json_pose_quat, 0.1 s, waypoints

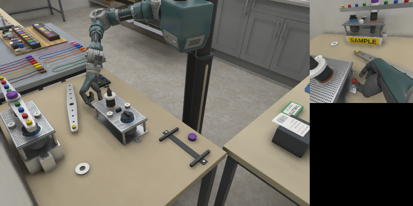R 527 88 834, -21 59 -78, 97 19 -12, 7, tips 16 31 123, 16 63 124, 6 43 73, -10 40 65, -21 39 59. Base. Camera 666 937 1458, -36 -71 -60, -89 46 -1
{"arm": {"position": [0.527, 0.088, 0.834], "rotation": [0.289, -0.615, -0.715, -0.164], "gripper": 0.007, "thumb": [0.016, 0.031, 0.123], "index": [0.016, 0.063, 0.124], "middle": [0.006, 0.043, 0.073], "ring": [-0.010, 0.040, 0.065], "little": [-0.021, 0.039, 0.059]}, "base": [0.000, 0.000, 0.000]}

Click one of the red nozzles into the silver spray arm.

{"arm": {"position": [0.527, 0.095, 0.827], "rotation": [0.295, -0.623, -0.709, -0.152], "gripper": 0.002, "thumb": [0.016, 0.033, 0.122], "index": [0.016, 0.062, 0.123], "middle": [0.006, 0.044, 0.073]}, "base": [0.000, 0.000, -0.001]}
